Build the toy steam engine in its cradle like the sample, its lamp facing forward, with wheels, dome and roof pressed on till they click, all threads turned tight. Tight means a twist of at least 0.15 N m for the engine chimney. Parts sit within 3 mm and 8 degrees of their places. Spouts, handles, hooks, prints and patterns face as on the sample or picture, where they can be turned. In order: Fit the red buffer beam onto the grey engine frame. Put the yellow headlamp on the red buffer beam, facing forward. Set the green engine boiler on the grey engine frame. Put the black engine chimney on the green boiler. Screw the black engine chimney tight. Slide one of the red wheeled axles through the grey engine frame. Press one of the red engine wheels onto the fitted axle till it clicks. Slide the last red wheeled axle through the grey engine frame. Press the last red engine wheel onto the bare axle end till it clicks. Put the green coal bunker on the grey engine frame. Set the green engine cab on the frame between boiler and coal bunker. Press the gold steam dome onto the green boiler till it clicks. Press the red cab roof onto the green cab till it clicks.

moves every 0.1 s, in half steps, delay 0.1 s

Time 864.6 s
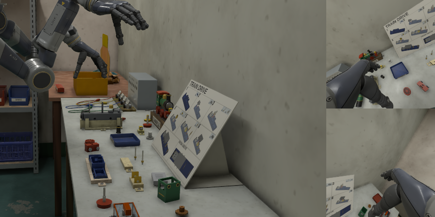C513 R481520565551584485564450442096t515488623i521606624m504606625r487607622l472604602e401558585 L433567656504600491409500459096t515512623i521394624m504394625r487393622l472396602e364553705

R526518514466476501500e532534417
R523538514463474506500e522532416
R520556514463474512500e515532415
R516572512466476515500e507530415
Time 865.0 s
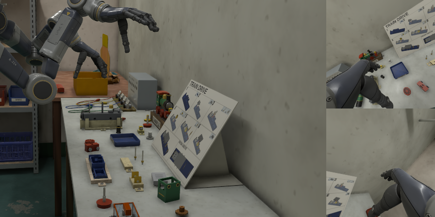C513 R487525568553580471575440471096t515488623i521606624m504606625r487607622l472604602e408566567 L433567656504600491409500459096t515512623i521394624m504394625r487393622l472396602e364553705

R513588510468474519500e497530417
R507604507474470522500e487530418
R499612507482466524500e479532421
R490610510492464523500e470532430
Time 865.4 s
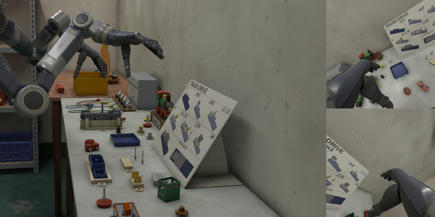C513 R489547570547580464586450501096t515488623i521606624m504606625r487607622l472604602e407572548 L433567656504600491409500459096t515512623i521394624m504394625r487393622l472396602e364553705

R483602514500464520500e463530440
R476588522509466517500e459528450
R471570525517468514500e458524460
R469552526520472511500e460522470
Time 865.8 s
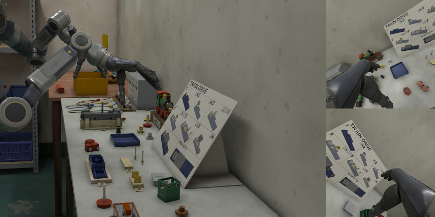C513 R486569575543587478589462524096t515488623i521606624m504606625r487607622l472604602e399579534 L433567656504600491409500459096t515512623i521394624m504394625r487393622l472396602e364553705

R471536525520478508500e464518477
R474526522520482505500e470514482
R478516517517486503500e476510488
R483508512511492503500e483506492
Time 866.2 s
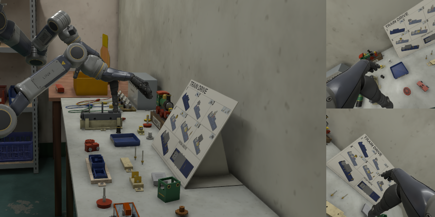C513 R480576581541591496587462533096t515488623i521606624m504606625r487607622l472604602e390584529 L433567656504600491409500459096t515512623i521394624m504394625r487393622l472396602e364553705

R489504506507494501500e490502496
hold
R497500500501500501500
hold
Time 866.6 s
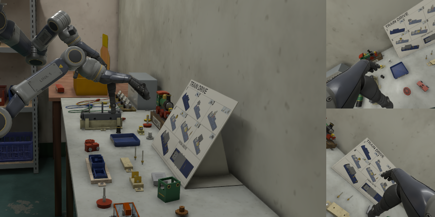C513 R478578583540592504585461535096t515488623i521606624m504606625r487607622l472604602e387585528 L433567656504600491409500459096t515512623i521394624m504394625r487393622l472396602e364553705

hold
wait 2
R497498497
R496498496
hold
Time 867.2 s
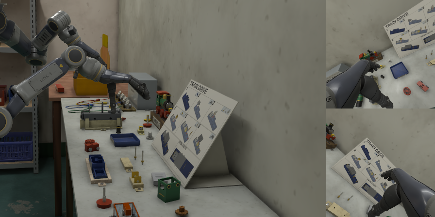C513 R478578583540592504586462534096t515488623i521606624m504606625r487607622l472604602e387584528 L433567656504600491409500459096t515512623i521394624m504394625r487393622l472396602e364553705

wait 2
Rm500498500
Ri498500500m500481499r500489501l500498501
Ri496500500m500456485r500458494l502476507
Ri495500500m502445462r502437467l506446496
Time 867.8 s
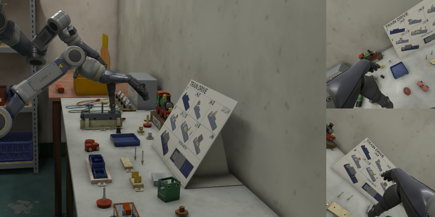C513 R478578583539592504586462534096t515488623i520606624m504594625r487599622l472602603e387585528 L433567656504600491409500459096t515512623i521394624m504394625r487393622l472396602e364553705

Rm502459456r503449448l507439468
Ri498500500m502482469r502477457l505461455
Rl501490465
Rm500499494r500500495l500501484
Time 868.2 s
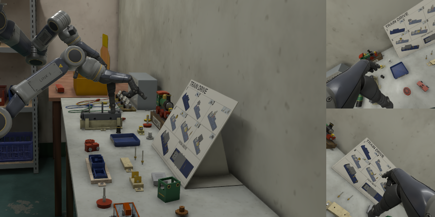C513 R478578583540592504586462534071t515488623i516605624m506544580r490539572l479537570e387585528 L433567656504600491409500459096t515512623i521394624m504394625r487393622l472396602e364553705

Rm500500495r500500498
Rr500501496l501500497 Lm500502500
Li498500500m500519499r500511501l500502501
Rr500500498 Li496500500m500544485r500542494l502524507
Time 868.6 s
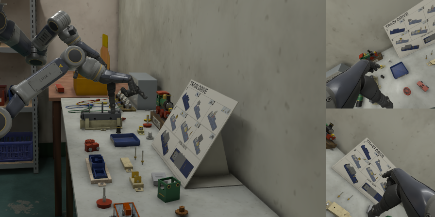C513 R478578583539592504586462534072t515488623i515606624m506543574r490540568l479539560e387585528 L433567656504600491409500459096t515512623i521394624m504395625r487393622l472396602e364553705

Rr500500499 Li495500500m501555462r502563467l506554496
Lm502541456r503551448l507561468
Li498500500m502517469r502523457l505539455
Ll501510465
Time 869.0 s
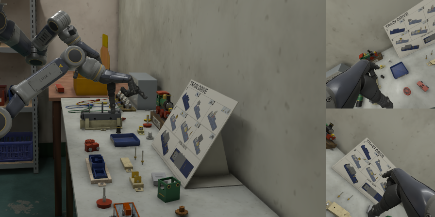C513 R478578583539592504586462534072t515488623i515606624m506543574r490540567l479539560e387585528 L433567656504600491409500459072t515512623i516396624m505455585r490460581l478459586e364553705

Lm500501494l500499484
Lt500499500i500501500m500500496r500499495
R494500494500496500500 L498508493503500500500t500491501i500509501m500500497l501500497
R488502489499490501500 L500520486504498501500t500487501i500511501
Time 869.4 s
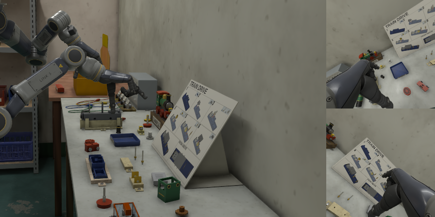C513 R478578583539592504586462534072t515488623i515606624m506543574r490540567l479539560e387585528 L433567656504600491409500459071t515512623i515395624m506456576r490460569l478461561e364553705

R480502475496482501500 L505540472509496503500t500485501i500514501r500500499
R471502464493470502500 L510564457513492504500t500492501i500508501m500500499r500500499l500500499
R467504457493462502500 L513578446517490505500t501476500i501525500m500500497r500500497l500500498e556514462
R462504453492456503500 L514584442520490508500t500492500i500507500m500500499r500500499l500500499e566512452
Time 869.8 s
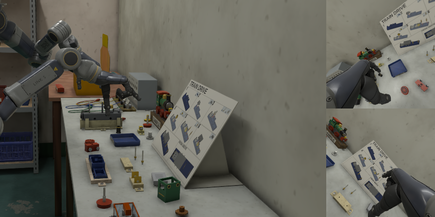C513 R473579577537593507578464551072t515488623i515606624m506543574r490540567l479539560e383586525 L434579649502600499411501455047t515496625i516411626m506456574r490460566l479461559e370555701

R461504451490452502500 L514588442520490508500t501477497i501520497m500500498r500500498l500500498e564518439
R458502451490448502500 L514590442520490508500t499510499i499489499m500500502r500500502l500500501e561520431
R455506449489444500500 L513590443521490509500e557520424
R455510446487440499500 L513590446521488509500e549522420
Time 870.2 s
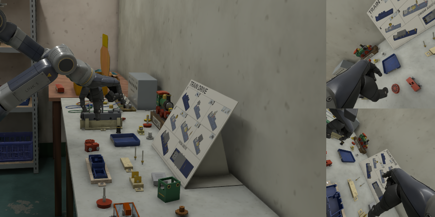C513 R465579568533594513558469575072t515488623i515606624m506543574r490540567l479539560e378586519 L437596638495599513414503449022t516479624i516427625m506456573r490460564l478461558e383559688

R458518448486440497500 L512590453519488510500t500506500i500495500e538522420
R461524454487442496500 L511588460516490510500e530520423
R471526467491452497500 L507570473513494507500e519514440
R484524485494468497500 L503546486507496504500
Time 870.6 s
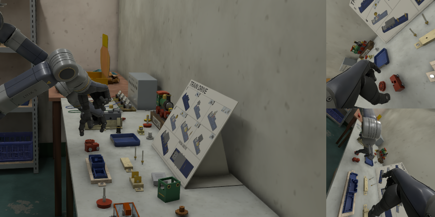C513 R455584557528594519514477596072t515488623i515606624m506543574r490540567l479539560e377584512 L440618627485595528419505442045t515494624i515412625m506456575r490460566l478461559e392564670

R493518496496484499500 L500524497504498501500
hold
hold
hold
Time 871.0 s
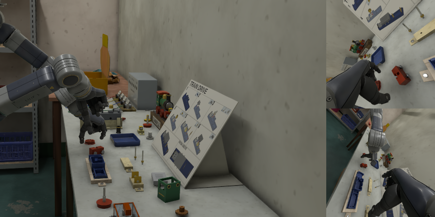C513 R454587555527594520504479598072t515488623i515606624m506543574r490540567l479539560e378583510 L440623626484594531419506441045t515494624i515412625m506456575r490460566l478461559e393565664

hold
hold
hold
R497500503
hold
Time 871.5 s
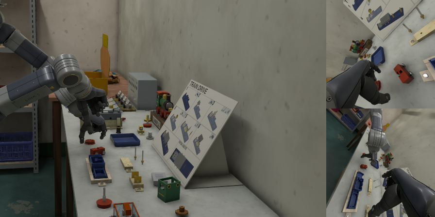C513 R454587555527594519504479598072t515488623i515606624m506543574r490540567l479539560e378583510 L440623626484594531419506441045t515494624i515412625m506456575r490460566l478461559e393565664

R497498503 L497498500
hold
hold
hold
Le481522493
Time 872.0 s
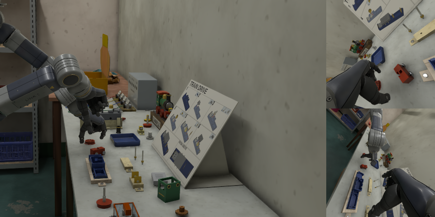C513 R454587556527594519504479598072t515488623i515606624m506543574r490540567l479539560e378583510 L440623626484594531419506441045t515494624i515412625m506456575r490460566l478461559e393565664

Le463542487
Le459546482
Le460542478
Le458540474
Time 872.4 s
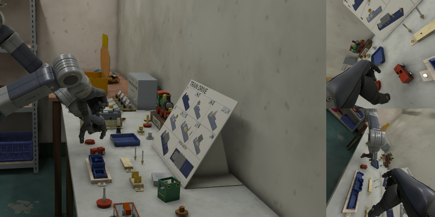C513 R453587556527594519504479598072t515488623i515606624m506543574r490540567l479539560e378583510 L440623626484594531419505441045t515494624i515412625m506456575r490460566l478461559e387572662

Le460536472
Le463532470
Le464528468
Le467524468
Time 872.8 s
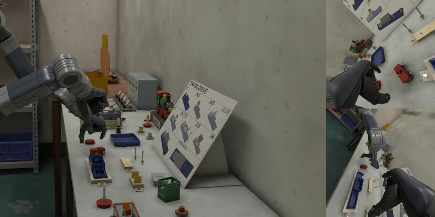C513 R454587556527594519504479598072t515488623i515606624m506543574r490540567l479539560e378583510 L440623626484594531419505441045t515494624i515412625m506456575r490460566l478461559e378580656

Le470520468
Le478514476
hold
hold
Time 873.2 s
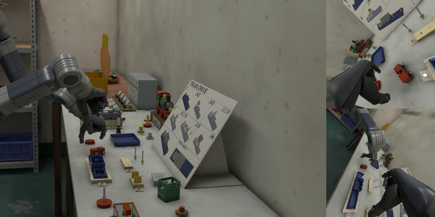C513 R453587555527594519504479598072t515488623i515606624m506543574r490540567l479539560e378583510 L440623626484594531419505441045t515494624i515412625m506456575r490460566l478461559e371585649

R498494487 L503496494499498499500
R499488466 L507494487
R499478438 L515488476500496500500
R497470414 L522484466500494500500
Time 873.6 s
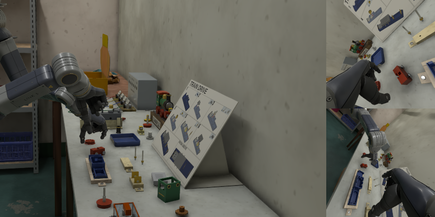C513 R454586550527594519504479598072t515488623i515606624m506543574r490540567l479539560e378582509 L442622624484594530420505440045t515494624i515412625m506456575r490460566l478461559e373584648

R498472404 L523486461500494500500
R500480408 L522490463499494499500
R499496438 L514498474497494500500
R498510470 L505504489
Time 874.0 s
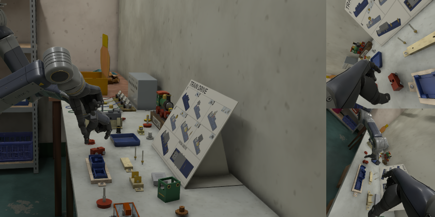C513 R453581530527594520504478598072t515488623i515606624m506543574r490540567l479539560e379578502 L447620615482594529423505436045t515494624i515412625m506456575r490460566l478461559e381579642

R497510492 L500504500
R497502500
hold
hold
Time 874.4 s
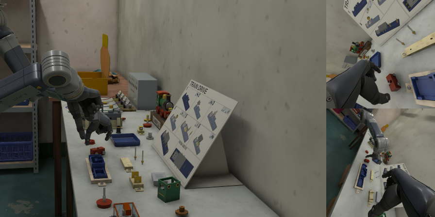C513 R453583528527594520504479598072t515488623i515606624m506543574r490540567l479539560e378578501 L447621615482594529424505436045t515494624i515412625m506456575r490460566l478461559e383578640

L497508500
L497518500
L497528500501502499500
L497536503
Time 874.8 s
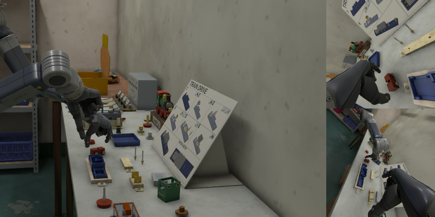C513 R453583527527594519504479598072t515488623i515606624m506543574r490540567l479539560e378578501 L447623614482594529423505436045t515494624i515412625m506456575r490460566l478461559e382579640

L499532501
L499520501
L497508500
hold
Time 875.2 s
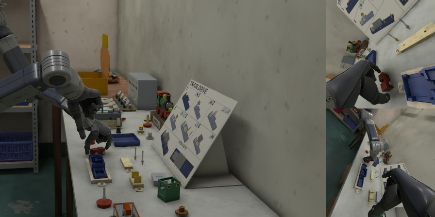C513 R453583527527594519504479598072t515488623i515606624m506543574r490540567l479539560e378578501 L447630614482594530423506436045t515494624i515412625m506456575r490460566l478461559e381579639

hold
hold
L499496499500498500500t500494500i500505500
L499494496t501479499i501520499m500500497r500500498l501500498
Lt500494500i500506500m500500499r500500499l501500500
